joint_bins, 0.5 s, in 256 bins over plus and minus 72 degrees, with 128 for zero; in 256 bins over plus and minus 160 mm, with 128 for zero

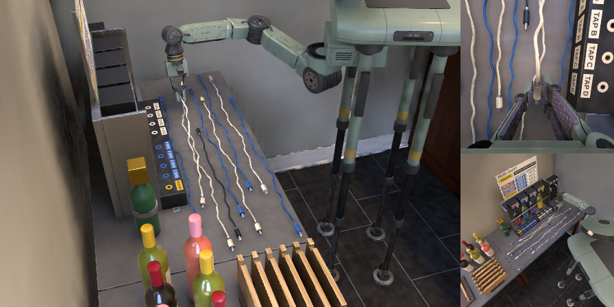R joints 50 100 -86 80 -68 94 -82, 785 -42 871, -8 20 -98, 91 41 1, 14. Torso joints 582. Base. Camera 381 1640 1924, 10 -78 -62, -99 -10 -3

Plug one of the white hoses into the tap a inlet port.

129 123 140 116 150 131 138 0 128 128 128 128
